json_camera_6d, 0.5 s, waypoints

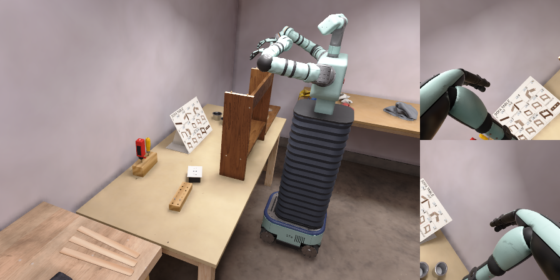R 402 -664 2185, -38 80 47, -92 -37 -10, 81, tips 13 -11 103, 18 89 104, 4 90 105. L 307 -496 1870, -34 74 57, 83 52 -18, 81, tips 13 11 103, 18 -89 104, 4 -90 105. Base. Camera 1787, 4 -88 -47
{"right": {"position": [0.402, -0.664, 2.185], "rotation": [-0.096, 0.467, -0.879, -0.922, -0.375, -0.098], "gripper": 0.081, "thumb": [0.013, -0.011, 0.103], "index": [0.018, 0.089, 0.104], "middle": [0.004, 0.090, 0.105]}, "left": {"position": [0.307, -0.496, 1.870], "rotation": [0.438, -0.414, 0.798, 0.831, 0.524, -0.185], "gripper": 0.081, "thumb": [0.013, 0.011, 0.103], "index": [0.018, -0.089, 0.104], "middle": [0.004, -0.090, 0.105]}, "base": [0.000, 0.000, 0.000]}

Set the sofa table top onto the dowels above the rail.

{"right": {"position": [0.404, -0.664, 2.187], "rotation": [-0.096, 0.465, -0.880, -0.921, -0.376, -0.098], "gripper": 0.081, "thumb": [0.012, -0.011, 0.103], "index": [0.018, 0.090, 0.104], "middle": [0.004, 0.090, 0.105]}, "left": {"position": [0.308, -0.497, 1.872], "rotation": [0.438, -0.412, 0.799, 0.831, 0.524, -0.185], "gripper": 0.081, "thumb": [0.013, 0.010, 0.103], "index": [0.018, -0.089, 0.104], "middle": [0.004, -0.090, 0.106]}, "base": [-0.013, -0.145, -0.055]}
